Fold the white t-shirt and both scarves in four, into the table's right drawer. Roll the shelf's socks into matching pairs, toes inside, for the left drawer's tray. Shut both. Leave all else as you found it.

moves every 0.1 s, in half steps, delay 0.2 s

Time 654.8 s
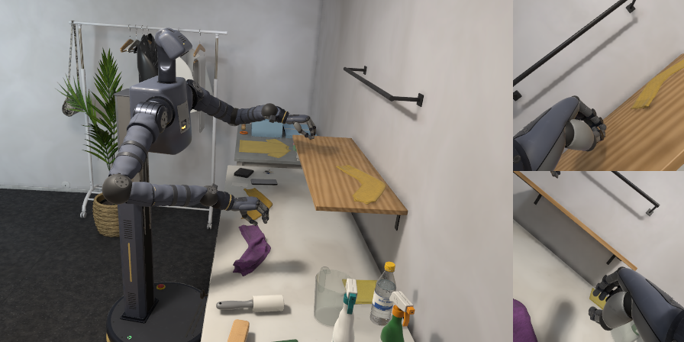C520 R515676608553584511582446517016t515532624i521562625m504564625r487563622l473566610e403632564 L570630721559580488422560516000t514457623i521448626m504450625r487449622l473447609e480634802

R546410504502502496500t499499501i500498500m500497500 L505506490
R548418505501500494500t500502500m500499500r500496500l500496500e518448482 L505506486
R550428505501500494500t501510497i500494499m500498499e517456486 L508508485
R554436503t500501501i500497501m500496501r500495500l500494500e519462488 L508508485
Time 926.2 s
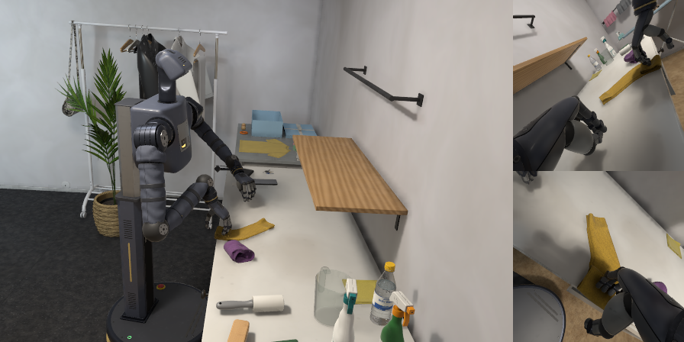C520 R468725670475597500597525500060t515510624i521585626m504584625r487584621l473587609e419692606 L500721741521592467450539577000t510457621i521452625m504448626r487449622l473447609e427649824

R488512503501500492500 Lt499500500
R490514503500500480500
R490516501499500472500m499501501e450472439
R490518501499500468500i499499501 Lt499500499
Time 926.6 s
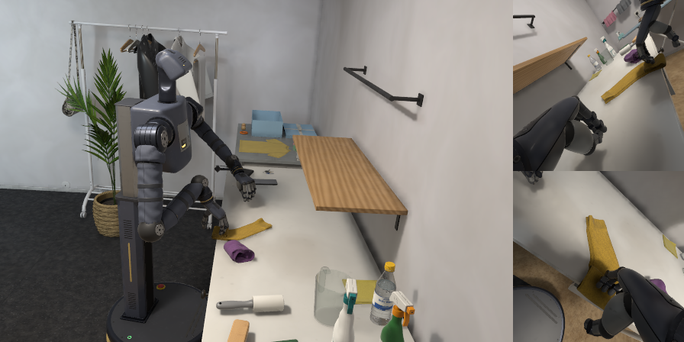C520 R466726670483599500599517500060t515510624i521584625m504584625r487584621l473587609e414691605 L500721741521592467450539577000t510457621i521452625m504448626r487449622l473447609e427649824

R492520503499500466500
R492522503501500464500
R492524501501498464500
R492524501499498466500
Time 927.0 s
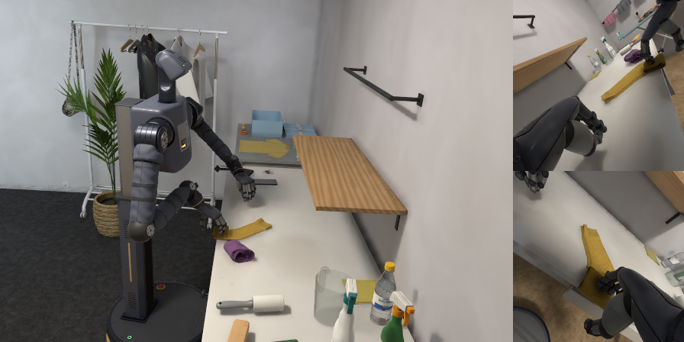C520 R465729670509600500600491500059t515510624i520584625m504583625r487584621l473587609e405690601 L500721741521592467450539577000t510458620i521452625m504449626r487449622l473447609e427649824

R494524501499500466500i500499500m500501500l500499500
R494522501501500466500t500501500e470470459
R494520501501498468500t500503500i501497500m500498500r500497500l500497500 Lt499499500
R498518502501498472500t501509500i500496500r500494500l500495500 Lm500502499
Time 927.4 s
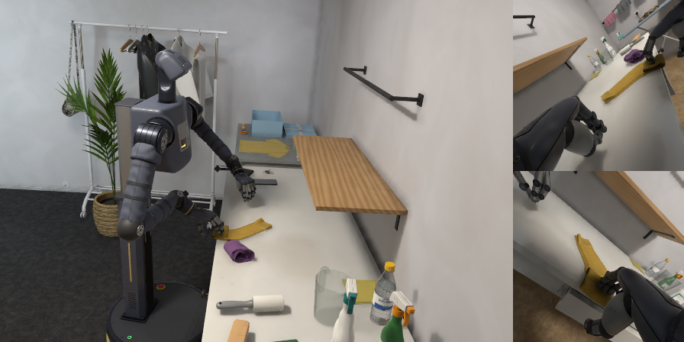C520 R465731670535594500594465500059t515510624i520584625m504584625r487584621l473586609e398688599 L500721741521592467450539577000t510458620i521452625m504449626r487449622l473447609e427649824

R500516504501498474500t500503500i500497500m500497500r500497500l500497500
R502514504500500476500t500502500i500496500m500495500r500497500l500498500
R504514504500500476500t500509499i500494500m500497500r500497500l500497500
R506512505501498474500t500502500i500497500
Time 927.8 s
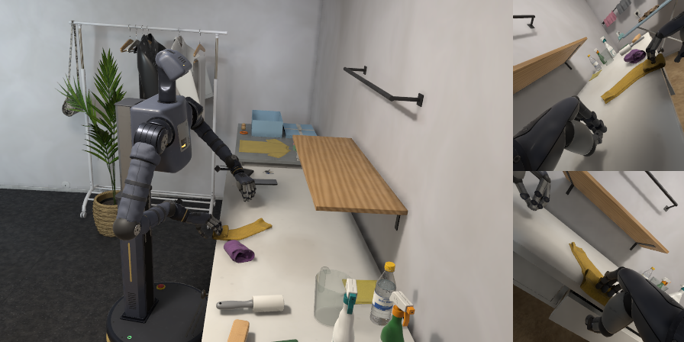C520 R466733670553585500585447500052t515515624i521582625m504582625r487580622l473582609e396687599 L500721741521592467450539577000t510458621i521452625m504449626r487449622l473447609e427649824

R506512503501498474500t500504500i500495500m500495500r500495500l500496500
R506510505500498476500i500495500l500497500
R504508504500498480500t500503500r500495500l500496500
R504506504500498484500t500503500i500495500m500496500l500496500
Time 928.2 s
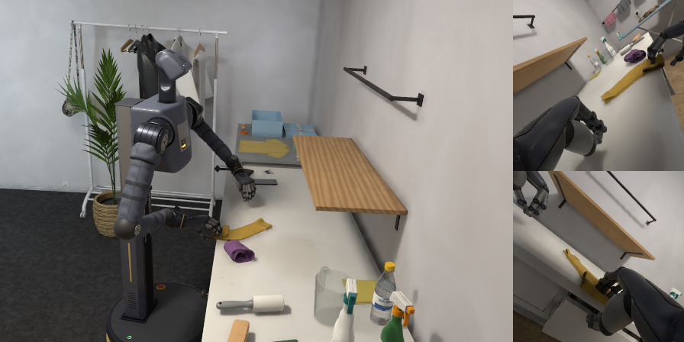C520 R468734670568573500573432500044t515519624i521578625m504578625r487575622l473578609e396688601 L500721741521592467450539577000t510458621i521452625m504449626r487449622l473447609e427649824

R504506504501498488500t500503500i500495500m500496500r500495500l500496500
R504504504501498490500t500503500i500495500m500496500l500496500
R504502504501500490500t500503501i500494500m500496501r500495500l500495500
R504502504499500492500t500503501i500494500m500496501
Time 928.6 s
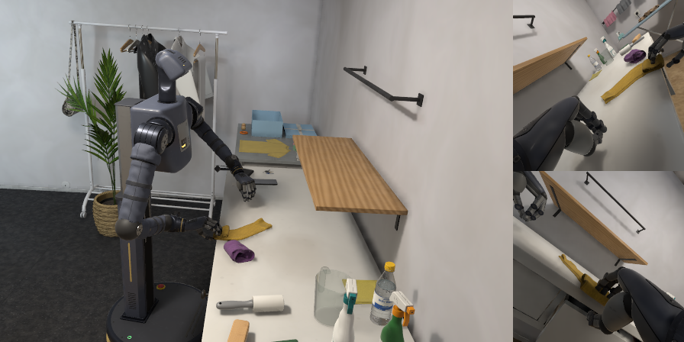C520 R469734670576565500565424500036t515523624i521573626m504574625r487571622l473573609e397689602 L500721741521592467450539577000t510458621i521452625m504449626r487449622l473447609e427649824

R504502504t500504500i500494500m500496500r500496500l500496500
R502500504499498506500t500505500i500494500m500495500
R502498504501498514500t500505500i500493500m500495500r500496500l500497500
R502496504500500518500t500504500m500495500
